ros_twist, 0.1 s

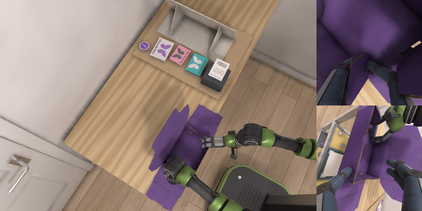R 478 -59 903, 70 44 -56, 47 30 83, 80, tips 0 -49 145, 12 47 147, -12 48 146. L 585 101 814, 26 -35 -90, -52 73 -44, 0, tips 0 1 140, 12 -12 147, -12 -12 147. Base. Camera 556 267 2144, 17 -29 -94, -86 -50 0

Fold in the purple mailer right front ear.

right_twist: {linear: {x: -0.069, y: -0.084, z: 0.003}, angular: {x: 0.05, y: -0.09, z: 0.09}}
right_gripper: {position: 0.080}
right_thumb: {thumb_x: 0.000, thumb_y: 0.000, thumb_z: 0.000}
right_index: {index_x: 0.000, index_y: 0.000, index_z: 0.000}
right_middle: {middle_x: 0.000, middle_y: 0.000, middle_z: 0.000}
left_twist: {linear: {x: 0.000, y: 0.000, z: 0.000}, angular: {x: 0.00, y: 0.00, z: 0.00}}
left_gripper: {position: 0.000}
left_thumb: {thumb_x: 0.000, thumb_y: 0.000, thumb_z: 0.000}
left_index: {index_x: 0.000, index_y: 0.000, index_z: 0.000}
left_middle: {middle_x: 0.000, middle_y: 0.000, middle_z: 0.000}
cmd_vel: {linear: {x: 0.000, y: 0.000}, angular: {z: 0.00}}
